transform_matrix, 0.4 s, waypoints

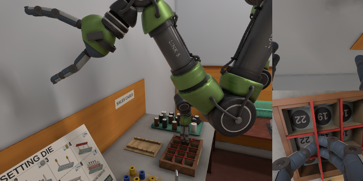R 367 -140 60, -5 14 -99, 6 99 14, 0, tips 0 -7 145, 12 7 146, -12 8 146. L 559 469 600, 88 46 -13, -11 -6 -99, 126, tips 0 75 145, 12 -74 147, -12 -74 147. Base. Camera 201 748 604, 44 -86 -28, -90 -44 -6
right matrix: -0.997 0.055 -0.050 0.367 0.048 0.989 0.143 -0.140 0.058 0.140 -0.988 0.060; gripper: 0.000; thumb: 0.000 -0.007 0.145; index: 0.012 0.007 0.146; middle: -0.012 0.008 0.146
left matrix: 0.465 -0.114 0.878 0.559 -0.885 -0.060 0.461 0.469 0.000 -0.992 -0.129 0.600; gripper: 0.126; thumb: 0.000 0.075 0.145; index: 0.012 -0.074 0.147; middle: -0.012 -0.074 0.147
base: 0.000 0.000 0.000

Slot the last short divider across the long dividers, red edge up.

right matrix: -0.998 0.053 -0.033 0.367 0.047 0.986 0.158 -0.140 0.041 0.157 -0.987 0.047; thumb: 0.000 0.006 0.139; index: 0.012 -0.009 0.139; middle: -0.012 -0.003 0.142
left matrix: 0.465 -0.115 0.878 0.559 -0.885 -0.060 0.461 0.469 0.000 -0.992 -0.129 0.601
